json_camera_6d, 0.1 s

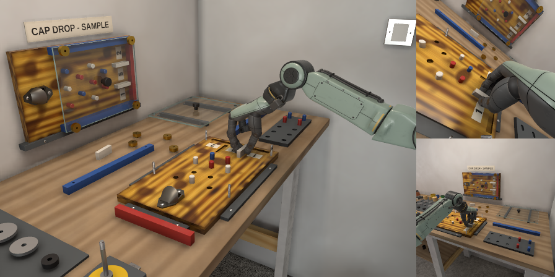R 101 25 1014, -4 92 40, -85 -24 46, 8, tips 20 41 148, 31 68 150, 9 68 150, -14 51 68. Base. Camera 455, 0 -92 -39
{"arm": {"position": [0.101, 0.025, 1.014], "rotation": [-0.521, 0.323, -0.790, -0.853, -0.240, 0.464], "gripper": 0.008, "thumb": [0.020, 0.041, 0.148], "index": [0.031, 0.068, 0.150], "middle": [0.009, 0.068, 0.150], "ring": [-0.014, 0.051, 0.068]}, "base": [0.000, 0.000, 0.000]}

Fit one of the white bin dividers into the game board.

{"arm": {"position": [0.101, 0.027, 1.014], "rotation": [-0.521, 0.323, -0.790, -0.853, -0.240, 0.464], "gripper": 0.009, "thumb": [0.020, 0.041, 0.148], "index": [0.031, 0.069, 0.150], "middle": [0.009, 0.069, 0.150], "ring": [-0.014, 0.051, 0.068]}, "base": [0.000, 0.000, 0.000]}
